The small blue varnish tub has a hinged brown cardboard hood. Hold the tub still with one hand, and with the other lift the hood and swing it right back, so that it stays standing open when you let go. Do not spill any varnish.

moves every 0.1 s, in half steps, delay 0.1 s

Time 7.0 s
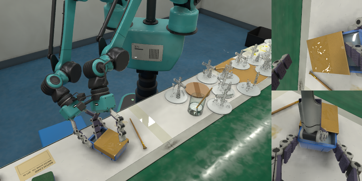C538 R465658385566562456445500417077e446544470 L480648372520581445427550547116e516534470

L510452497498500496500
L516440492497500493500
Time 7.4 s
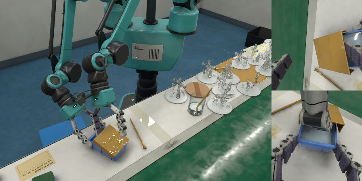C538 R465658385566562456445500417077e446544470 L482640371523580444429553546116e518529472

L546426476488500484500
L553432472487500482500
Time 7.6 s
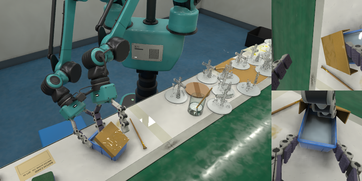C538 R465658385566562456445500417077e446544470 L485634369526577442431557545116e519526473

L556442469486500480500
L560452467486498480500
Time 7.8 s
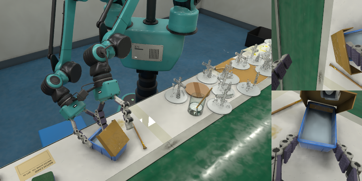C538 R465658385566562456445500417077e446544470 L490628366531573439435563542116e521524473

L560466467486498480500
L559478470487500482500
